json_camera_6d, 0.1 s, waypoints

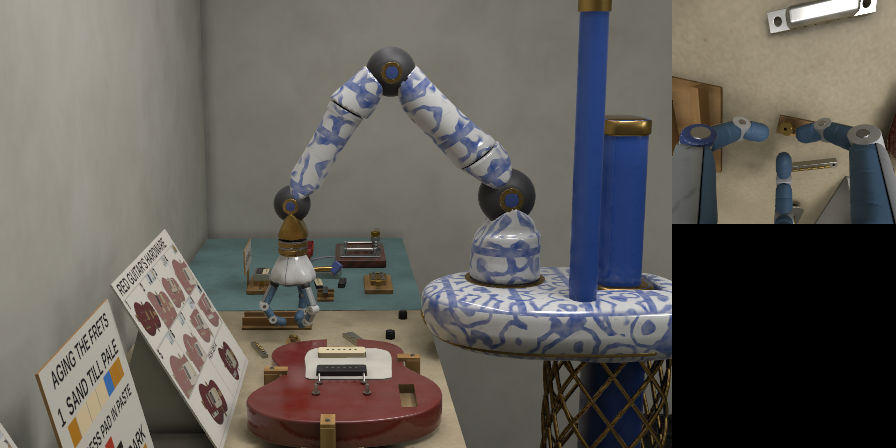R -86 206 1944, 1 98 18, -30 18 -94, 32, tips 0 -27 133, 20 11 133, -20 11 132. Base. Camera 600, -1 -98 -19
{"arm": {"position": [-0.086, 0.206, 1.944], "rotation": [0.953, 0.050, -0.300, -0.304, 0.176, -0.936], "gripper": 0.032, "thumb": [0.000, -0.027, 0.133], "index": [0.020, 0.011, 0.133], "middle": [-0.020, 0.011, 0.132]}, "base": [0.000, 0.000, 0.000]}

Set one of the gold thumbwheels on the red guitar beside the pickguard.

{"arm": {"position": [-0.086, 0.206, 1.944], "rotation": [0.953, 0.050, -0.300, -0.304, 0.176, -0.936], "gripper": 0.030, "thumb": [0.000, -0.027, 0.134], "index": [0.015, 0.009, 0.130], "middle": [-0.015, 0.009, 0.130]}, "base": [0.000, 0.001, 0.001]}
